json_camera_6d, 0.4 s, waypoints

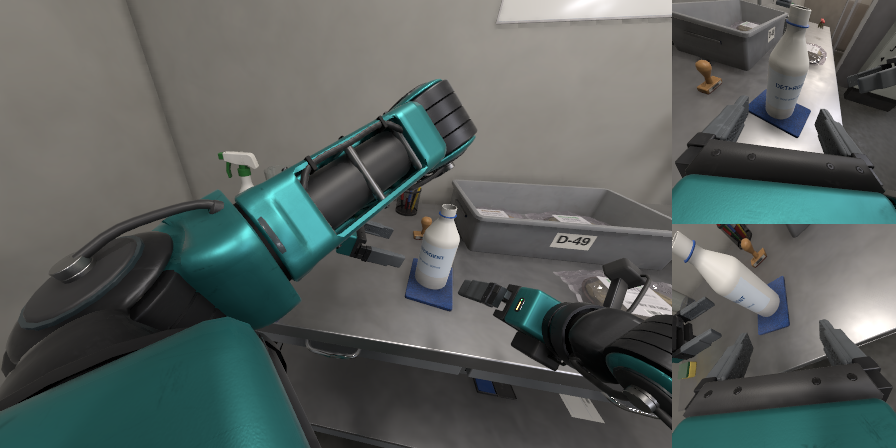R 261 134 381, 1 12 99, 85 52 -8, 94. L 122 47 518, 95 26 17, 1 51 -86, 94. Camera 416, 0 -86 -51
{"right": {"position": [0.261, 0.134, 0.381], "rotation": [0.530, -0.843, 0.096, 0.848, 0.524, -0.077], "gripper": 0.094}, "left": {"position": [0.122, 0.047, 0.518], "rotation": [0.309, -0.820, -0.481, 0.011, 0.509, -0.861], "gripper": 0.094}}

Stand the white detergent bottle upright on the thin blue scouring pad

{"right": {"position": [0.261, 0.135, 0.381], "rotation": [0.530, -0.843, 0.097, 0.848, 0.524, -0.078], "gripper": 0.094}, "left": {"position": [0.117, 0.044, 0.515], "rotation": [0.310, -0.820, -0.481, 0.007, 0.508, -0.861], "gripper": 0.094}}
